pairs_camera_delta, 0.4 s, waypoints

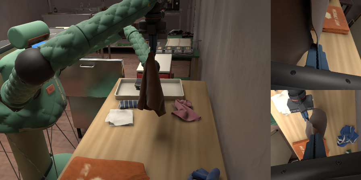R 77 -173 942, 5 89 45, 96 8 -26, 2. L 33 58 1075, -26 86 -45, -94 -11 32, 2. Base. Camera 746, -4 -89 -46

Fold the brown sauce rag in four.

R: position x=+0 y=+0 z=+0 rotation rx=+0.0 ry=-0.1 rz=+0.0 grip=-2 | L: position x=+0 y=+0 z=+0 grip=-2
